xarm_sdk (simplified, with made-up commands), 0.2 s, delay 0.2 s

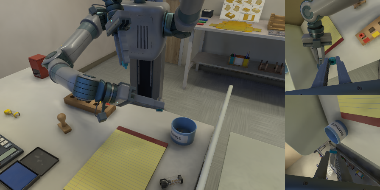R 577 244 126, -44 81 -39, -50 -58 -64, 21. L 499 87 246, 45 35 -82, -48 -68 -55, 21. Base. Camera 1122 355 531, -80 -25 -54, -30 95 1
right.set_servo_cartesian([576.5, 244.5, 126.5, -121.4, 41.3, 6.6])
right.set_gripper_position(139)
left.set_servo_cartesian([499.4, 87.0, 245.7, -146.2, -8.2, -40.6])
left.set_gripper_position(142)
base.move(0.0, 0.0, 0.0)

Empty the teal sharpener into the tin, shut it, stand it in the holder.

right.set_servo_cartesian([557.0, 137.5, 155.2, -111.3, 52.5, 27.9])
right.set_gripper_position(0)
left.set_servo_cartesian([501.5, 87.5, 243.7, -146.2, -8.2, -40.6])
left.set_gripper_position(3)
